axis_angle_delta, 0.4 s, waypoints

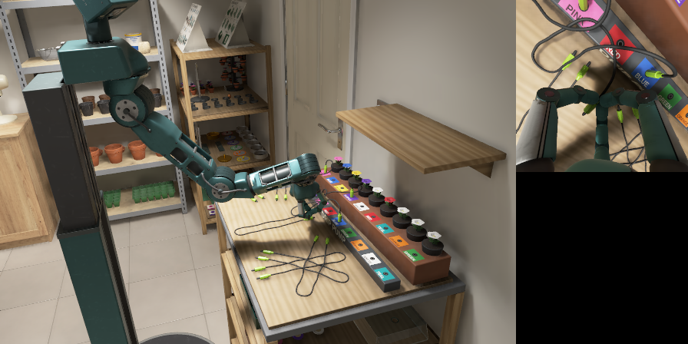R 593 -56 65, 27 6 -96, 19 -98 -1, 3, tips 0 -14 136, 5 3 135, -8 5 136. Base. Camera 115 -1185 808, 23 87 -43, 96 -28 -5

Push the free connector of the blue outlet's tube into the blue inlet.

position: -4.1 3.6 9.6; rotation: -0.10 -0.83 -0.55 19.4; gripper: 0.0; thumb: 0.0 0.7 -0.4; index: -0.7 -0.4 -0.5; middle: 0.9 -0.5 -0.6
